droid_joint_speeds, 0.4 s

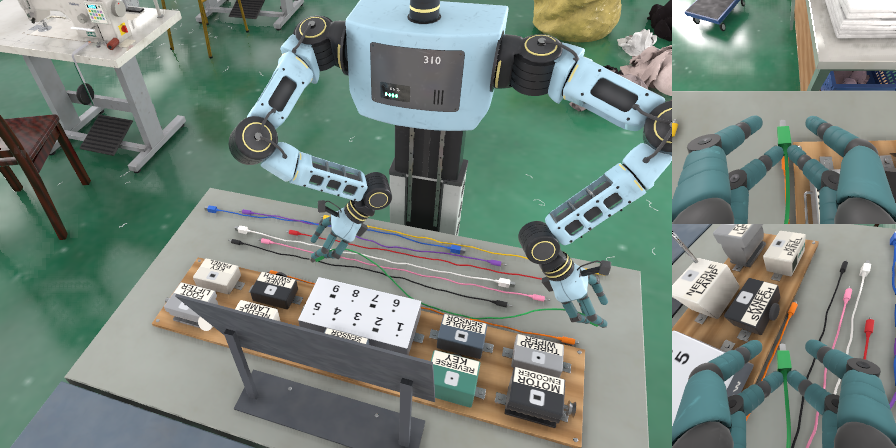R joints 70 19 -129 115 -134 103 94, 299 -183 98, 31 -58 -75, -92 -39 -8, 44, tips 19 -30 131, 19 30 131, -19 10 129, -19 -8 127. L joints 78 70 -127 116 -142 86 66, 328 450 119, 3 65 -76, 100 -3 2, 44, tips 19 30 131, 19 -30 131, -19 -8 130, -19 11 132. Torso joints 863. Base. Camera 1119 225 1085, -65 -29 -70, -33 94 -7

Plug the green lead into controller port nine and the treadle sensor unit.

[0.32, 0.69, 0.24, 0.47, 0.11, -0.54, -0.23, 0.61, 0.000, 0.000, 0.000, 0.000, 0.000, 0.000, 0.000, 0.000, 0.000, 0.000, 0.000, 0.000, 0.12, 0.14, 0.25, 0.10, 0.50, -0.40, -0.31, 0.61, 0.000, 0.000, 0.000, 0.000, 0.000, 0.000, 0.000, 0.000, 0.000, 0.000, 0.000, 0.000, 0.000, 0.000, 0.000, 0.000]
